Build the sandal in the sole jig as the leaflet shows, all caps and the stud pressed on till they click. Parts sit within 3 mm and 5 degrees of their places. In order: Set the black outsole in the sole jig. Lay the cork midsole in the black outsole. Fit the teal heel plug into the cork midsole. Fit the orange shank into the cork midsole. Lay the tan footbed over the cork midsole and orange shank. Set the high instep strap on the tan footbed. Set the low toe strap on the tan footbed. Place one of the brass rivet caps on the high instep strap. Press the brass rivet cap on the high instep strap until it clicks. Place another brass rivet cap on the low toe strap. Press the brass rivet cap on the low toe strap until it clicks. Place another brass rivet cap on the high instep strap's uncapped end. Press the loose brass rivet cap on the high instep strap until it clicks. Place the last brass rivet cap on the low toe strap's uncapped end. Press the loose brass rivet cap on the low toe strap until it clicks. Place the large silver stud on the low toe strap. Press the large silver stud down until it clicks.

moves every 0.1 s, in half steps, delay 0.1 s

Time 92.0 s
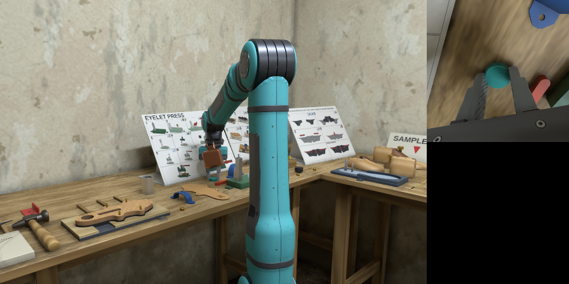C510 R500596587500600499599500486029

R500472498
R500450498
R500436498
R502446498
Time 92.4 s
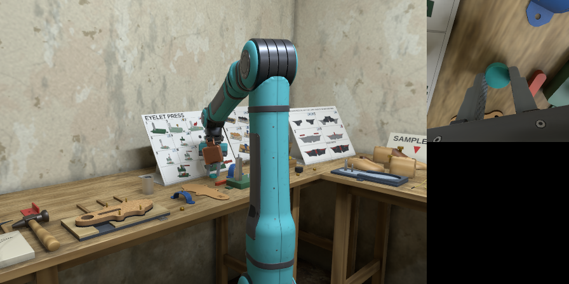C510 R500591587500600499599500486029

hold
hold
hold
R472468463502502500500
R444440426502504500500
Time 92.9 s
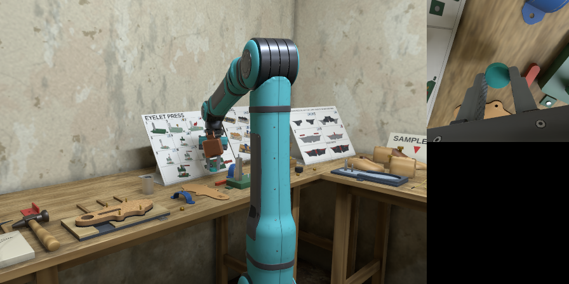C510 R500586587500600499599500486029

R418430388502504500500
R409448376500504500500
R406474372498504502500
R402488371498504502500
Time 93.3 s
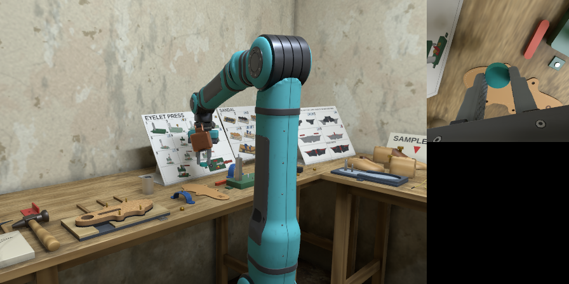C510 R488577572501600501599499483029

R404496369498504502500
R401498367498504500500
R403498367498504502500
R402498369498504502500
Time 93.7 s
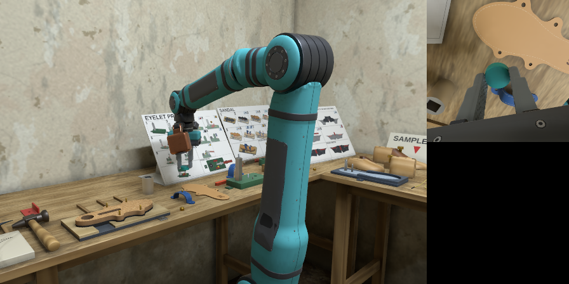C510 R472576550501600501598499481029

R402498369498504502500
R402500369
R402500369498504502500
R404500369498504502500
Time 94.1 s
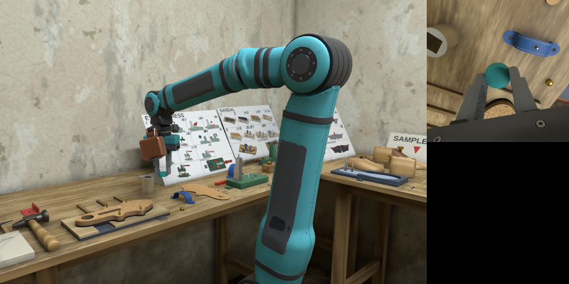C510 R455576527501600501598499478029

R402500369498504502500
R402500369498504500500
R402498369
R402498369496504503500
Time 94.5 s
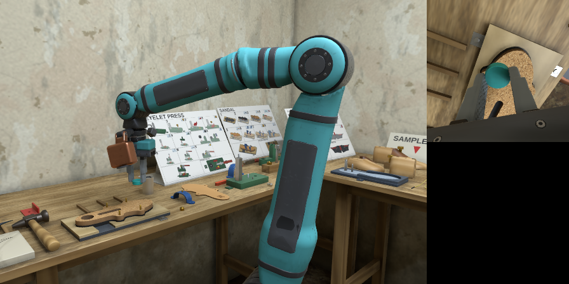C510 R438576504501600501597500476029

R402502369496504503500
R404510373498506502500
R421526394498508500500
R440538418498512500500
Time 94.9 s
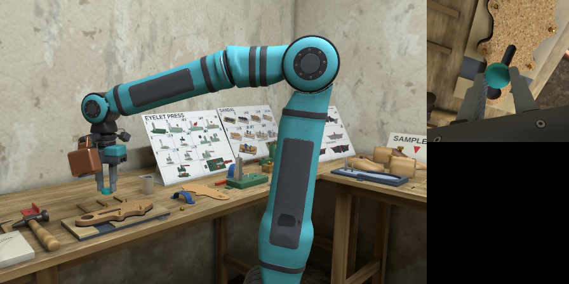C510 R421576482500600501596500473029

R466534454
R483520477498506502500
R496506493
hold
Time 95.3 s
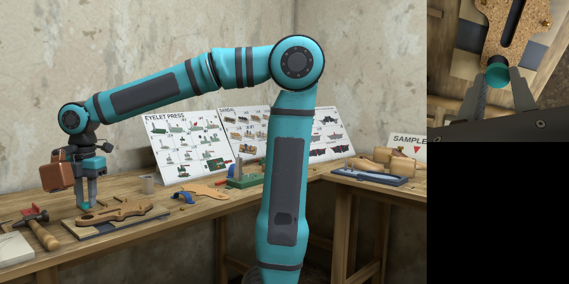C510 R413582471501600500595500468029

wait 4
R502498502
hold
hold
R503512504513500495500
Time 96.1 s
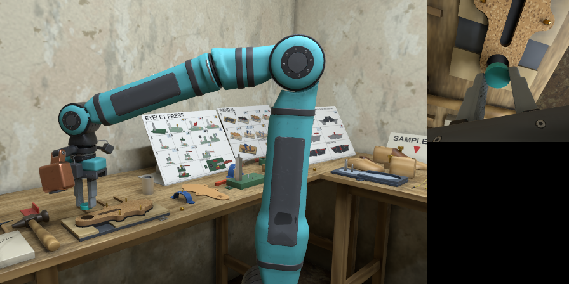C510 R413582471500600500595500467029

R503524505525500491500
R503530504529500490500
R502524502523500493500
R502516500
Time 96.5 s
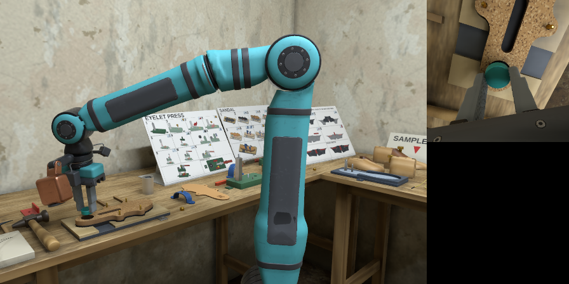C510 R413586472504599512595500467029

R502510498506500499500
R501506496
R501502494
R501502496494500501500
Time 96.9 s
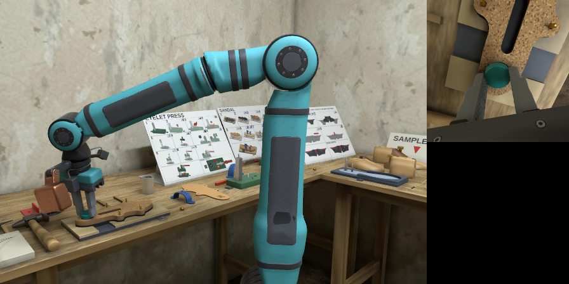C510 R413588471505598517595500467029

R499502496489500504500
R502502500481500506500
R502502500479500508500
R502502502479500508500
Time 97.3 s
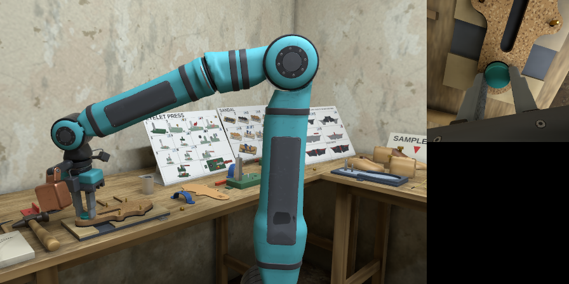C510 R413589471503600509595500467029

R503504504483500508500
hold
R502502502496500501500
hold
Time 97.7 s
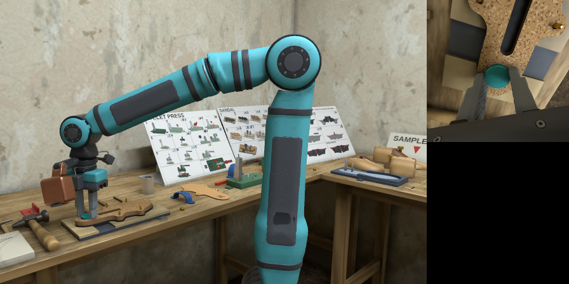C510 R413590471500600500595500467029

hold
hold
hold
R502498500500500500511
hold
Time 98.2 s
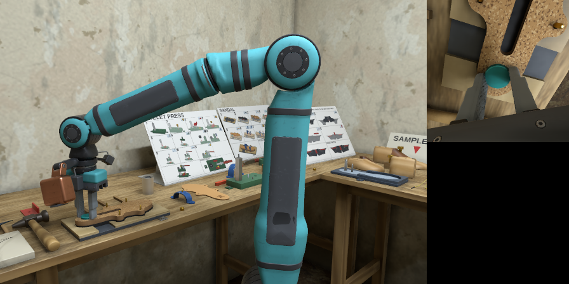C510 R413590471500600500595500467035

hold
hold
R507478507
R517444515500502500500
R539422541500506500490
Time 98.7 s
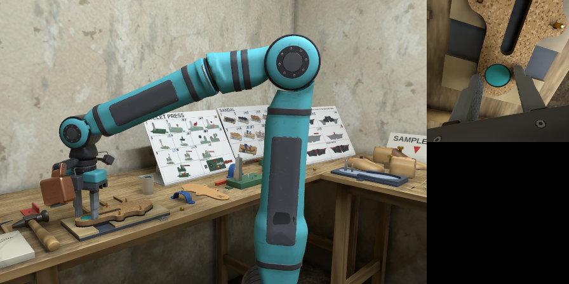C510 R413590471500600500595500467040

R568428572500510500500
R594454599500512500500
R607478613500514500500
R612492618500514500500
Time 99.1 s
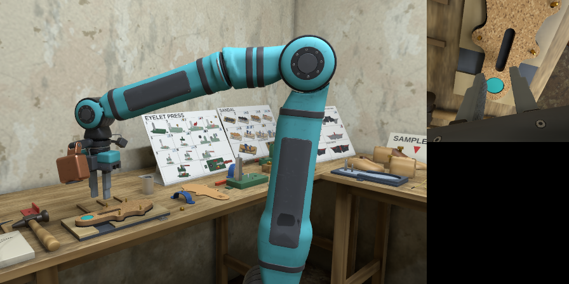C510 R423578482500600500593500463030

R612498620502514500500
R612498620502512500500
R612500620502512498500
R612500620502514498500
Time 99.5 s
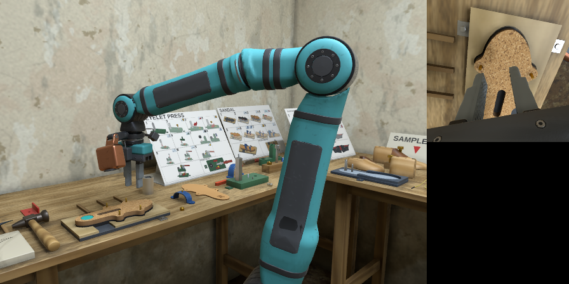C510 R441577502499600499590500456030

R613500622502514498500
R615500621504514499500
R615500621504512499500
R614500619504514497500
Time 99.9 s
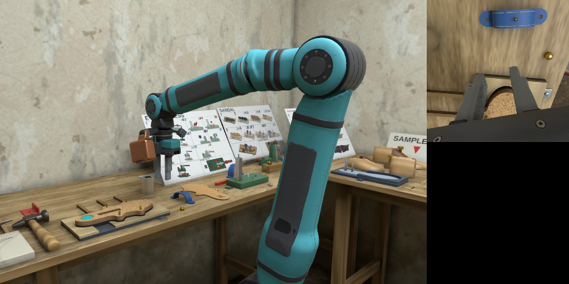C510 R460577523499600499586500449030

R612500620502514498500
R612500620502514498500
R613498622502512498500
R613500622502512498500
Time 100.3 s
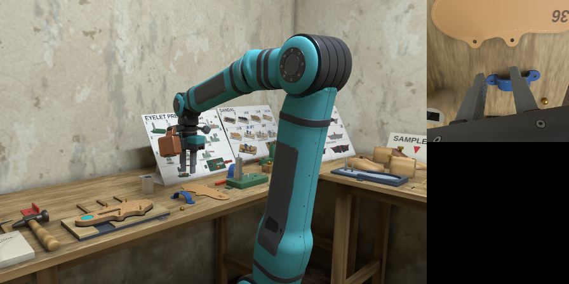C510 R480577544499600499581500442030

R613500622502514498500
R605508611502516498500
R591522594502518498500
R565528566502516498500
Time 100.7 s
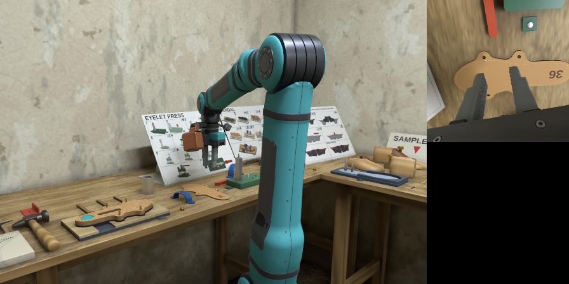C510 R498578565499600499577500436030

R536522537502512498500
R515508515
hold
hold
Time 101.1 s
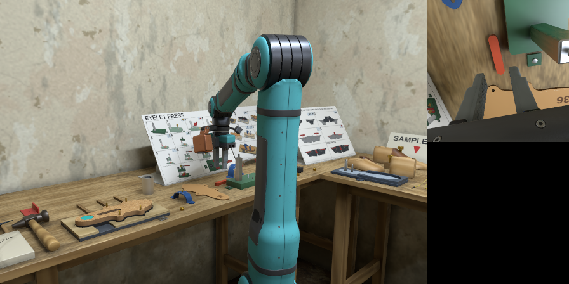C510 R507582574500600499571500430030

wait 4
R499498496
hold
hold
hold
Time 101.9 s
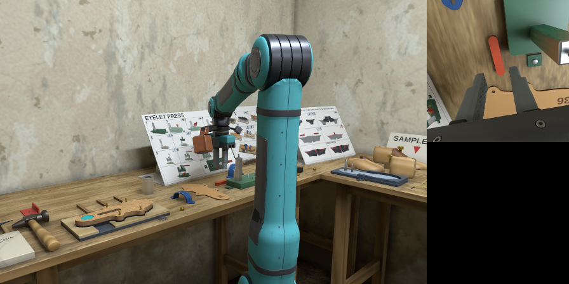C510 R507582574500600500571500430030

R494522489
R487548484
R487566484
R494564489
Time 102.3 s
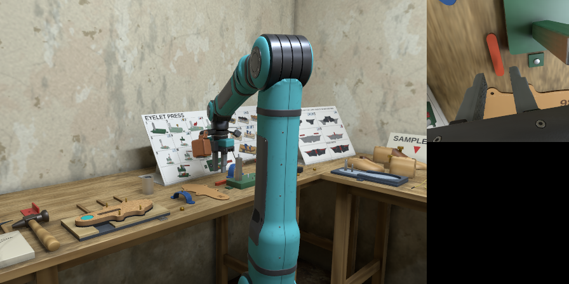C510 R505587573500600500571500430030

R499548496
R502534498
R500518498
hold
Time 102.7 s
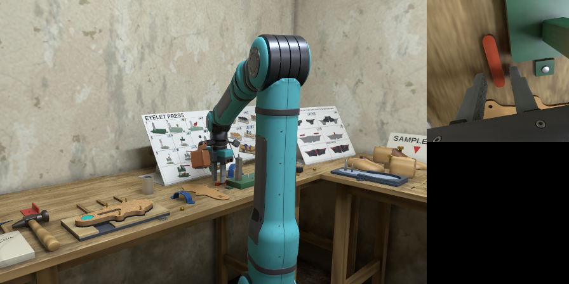C510 R505595572500600500571500430030

hold
R502498498500500500470
hold
hold
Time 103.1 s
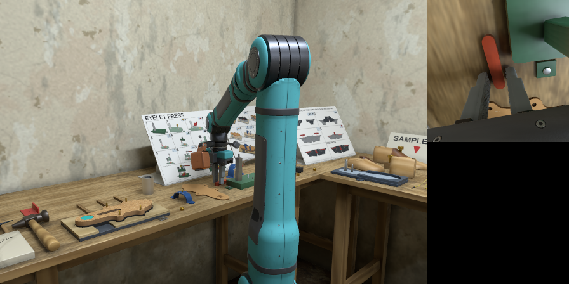C510 R505596572500600500571500430014

hold
R500496498
R500486498
R502472498
R502450498
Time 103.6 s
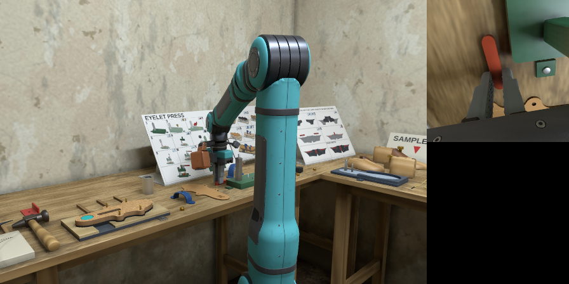C510 R505595572500600499571499430013

R502436498
R500448498
R500470498
hold
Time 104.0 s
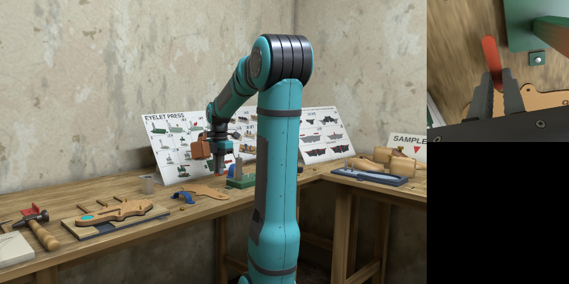C510 R505586572500600500571500430013

hold
hold
R472468465
R443442432
R414432399
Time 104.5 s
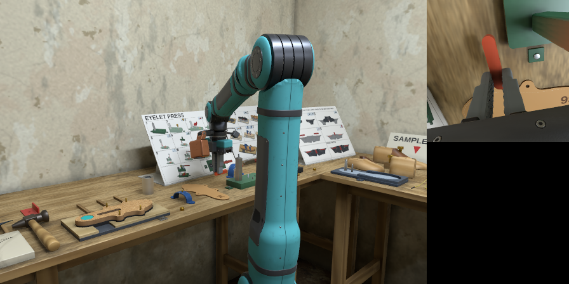C510 R503584570500600499571499430013

R404448391502502502500
R399472388500502502500
R397486384
R398496382
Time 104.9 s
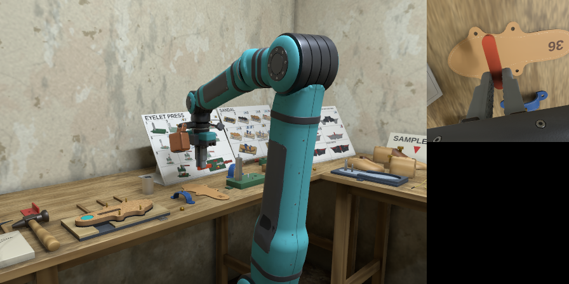C510 R486576551501600501570500429013

R396498383
R396500383
R396500383
R396500383498502502500
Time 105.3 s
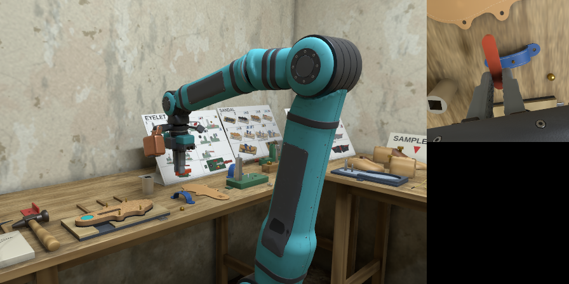C510 R468576531501600501570500429013

R396498383
R396498383
R396498383
R396500383
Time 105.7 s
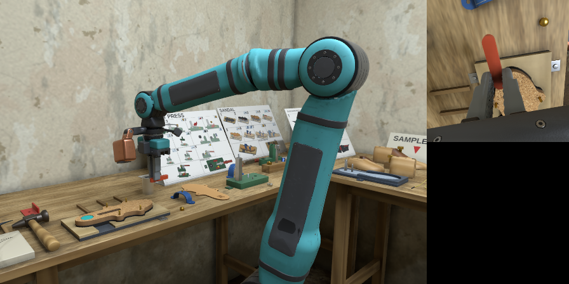C510 R450575511501600501570500428013

R396500383
R396504383
R401512388498502500500
R417526405498506500500
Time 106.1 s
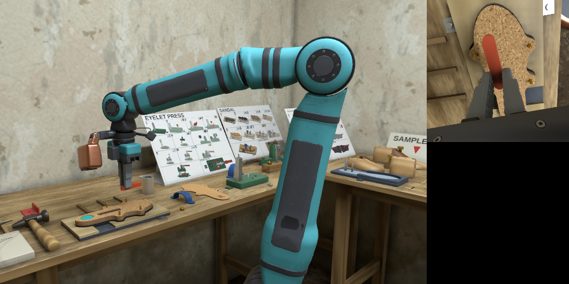C510 R430576488501600501570500428013

R438538429498512502500
R465532458498510502500
R484518481
hold
